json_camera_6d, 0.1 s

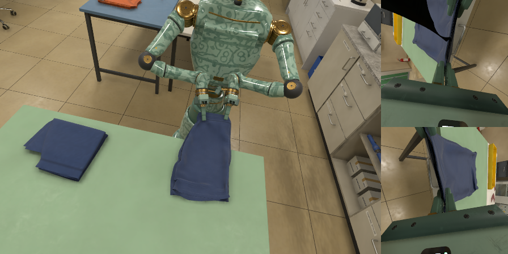R 70 -45 1237, 7 100 1, 11 0 -99, 7. L 188 -50 1250, -26 97 -3, -7 1 100, 4. Base. Camera 1756, 14 -66 -74
{"right": {"position": [0.070, -0.045, 1.237], "rotation": [0.992, -0.069, 0.105, 0.106, -0.001, -0.994], "gripper": 0.007}, "left": {"position": [0.188, -0.050, 1.250], "rotation": [-0.963, -0.261, -0.068, -0.073, 0.009, 0.997], "gripper": 0.004}, "base": [0.000, 0.000, 0.000]}

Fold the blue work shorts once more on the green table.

{"right": {"position": [0.077, -0.057, 1.234], "rotation": [0.995, -0.054, 0.087, 0.090, 0.053, -0.995], "gripper": 0.007}, "left": {"position": [0.197, -0.060, 1.244], "rotation": [-0.958, -0.277, -0.067, -0.057, -0.044, 0.997], "gripper": 0.000}, "base": [0.000, 0.000, 0.000]}
